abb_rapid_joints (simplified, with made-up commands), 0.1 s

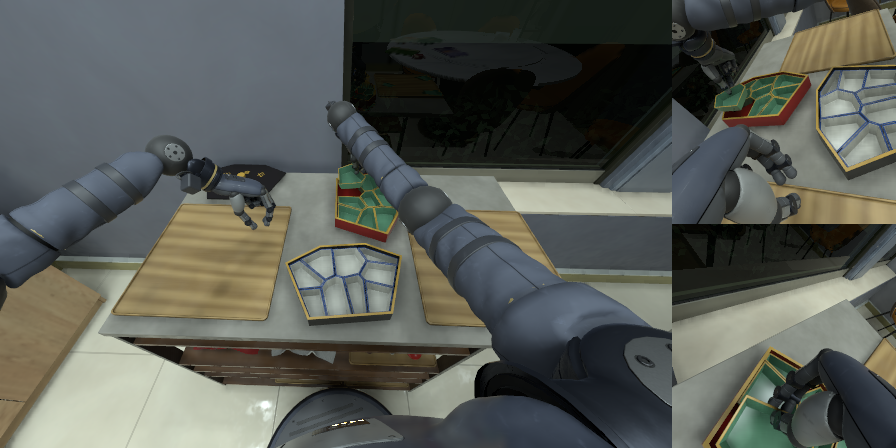R joints 67 8 -33 42 3 -99 93, 725 -265 897, 9 13 -99, 15 -98 -12, 0, tips 15 40 124, 24 52 126, 6 54 125, -10 43 56, -22 42 50. L joints 79 32 -80 80 110 -66 -29, 550 53 931, -23 -6 -97, -26 97 0, 14, tips 15 -32 125, 24 -61 125, 7 -62 125, -10 -40 66, -21 -39 60. Torso joints 663. Base. Head -16 49. Camera 125 -21 1371, 63 -18 -75, -27 -96 0
T_ROB_R: MoveAbsJ [67.2,8.2,-33.4,42.1,3.4,-99.0,93.3], v10, fine, tool0;
T_ROB_R: g_MoveTo 0.0;
T_ROB_R: Set_thumb [14.7,39.9,124.0];
T_ROB_R: Set_index [24.1,52.0,125.5];
T_ROB_R: Set_middle [6.1,54.5,125.1];
T_ROB_R: Set_ring [-9.7,43.1,55.6];
T_ROB_R: Set_little [-22.1,41.9,50.5];
T_ROB_L: MoveAbsJ [78.7,31.9,-80.0,79.8,109.6,-65.6,-29.4], v10, fine, tool0;
T_ROB_L: g_MoveTo 14.2;
T_ROB_L: Set_thumb [14.7,-32.1,124.6];
T_ROB_L: Set_index [23.7,-60.7,125.0];
T_ROB_L: Set_middle [6.7,-61.9,125.5];
T_ROB_L: Set_ring [-9.9,-40.2,65.7];
T_ROB_L: Set_little [-21.4,-39.2,59.8];
Set_torso [662.6];
Set_base [0.0,0.0,0.0];
Set_head [-15.5,48.9];

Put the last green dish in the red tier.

T_ROB_R: MoveAbsJ [66.7,7.2,-33.4,39.2,2.8,-97.1,95.0], v150, fine, tool0;
T_ROB_R: g_MoveTo 0.6;
T_ROB_R: Set_thumb [17.0,54.6,118.7];
T_ROB_R: Set_index [22.0,44.8,122.6];
T_ROB_R: Set_middle [5.4,48.7,122.1];
T_ROB_R: Set_ring [-9.9,42.4,55.8];
T_ROB_R: Set_little [-21.6,41.5,50.7];
T_ROB_L: MoveAbsJ [78.7,31.9,-80.0,79.8,109.6,-65.6,-29.3], v10, fine, tool0;
T_ROB_L: g_MoveTo 14.3;
T_ROB_L: Set_thumb [14.6,-31.9,124.6];
T_ROB_L: Set_middle [6.5,-62.4,125.7];
T_ROB_L: Set_ring [-9.9,-40.2,65.5];
T_ROB_L: Set_little [-21.0,-39.3,59.2];
Set_base [0.0,-0.1,0.0];
